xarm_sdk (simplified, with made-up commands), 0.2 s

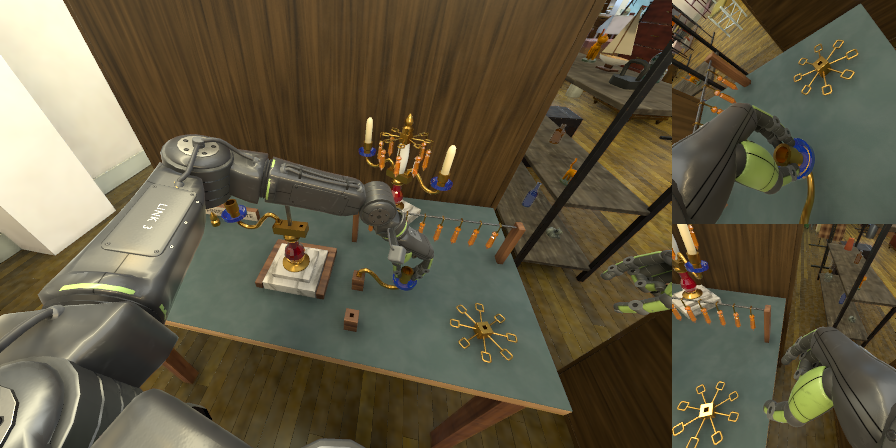R 519 -303 201, 0 50 -87, 100 0 0, 34, tips 15 13 124, 16 80 126, 6 43 74, -10 40 66, -21 39 59. L 504 32 87, -2 7 -100, -48 87 7, 20, tips 16 -29 124, 24 -63 126, 6 -65 125, -10 -41 57, -22 -41 52. Base. Head 24 42. Camera 99 32 575, 68 30 -67, 41 -91 0
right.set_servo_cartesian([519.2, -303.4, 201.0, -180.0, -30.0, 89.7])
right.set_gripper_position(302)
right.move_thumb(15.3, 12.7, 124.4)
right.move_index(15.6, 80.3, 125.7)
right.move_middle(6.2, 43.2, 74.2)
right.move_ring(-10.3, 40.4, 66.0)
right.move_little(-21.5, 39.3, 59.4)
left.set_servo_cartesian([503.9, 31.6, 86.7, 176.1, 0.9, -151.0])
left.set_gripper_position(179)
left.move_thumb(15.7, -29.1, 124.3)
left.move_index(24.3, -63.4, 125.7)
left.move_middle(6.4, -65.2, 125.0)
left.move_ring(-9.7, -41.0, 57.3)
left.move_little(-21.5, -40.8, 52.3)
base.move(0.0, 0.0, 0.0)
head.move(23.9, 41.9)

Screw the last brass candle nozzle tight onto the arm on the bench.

right.set_servo_cartesian([519.2, -303.1, 201.2, -180.0, -30.0, 89.7])
right.set_gripper_position(300)
right.move_thumb(15.4, 12.8, 124.5)
right.move_middle(6.2, 43.3, 74.3)
right.move_ring(-10.3, 40.6, 65.5)
right.move_little(-21.2, 39.3, 59.2)
left.set_servo_cartesian([504.9, 32.2, 86.7, 176.1, 0.8, -154.1])
left.set_gripper_position(48)
left.move_thumb(16.5, -43.4, 120.5)
left.move_index(22.8, -56.5, 123.3)
left.move_middle(6.3, -59.0, 122.6)
left.move_ring(-9.8, -41.0, 57.0)
left.move_little(-21.4, -41.4, 50.8)
base.move(-0.1, -0.1, 0.0)
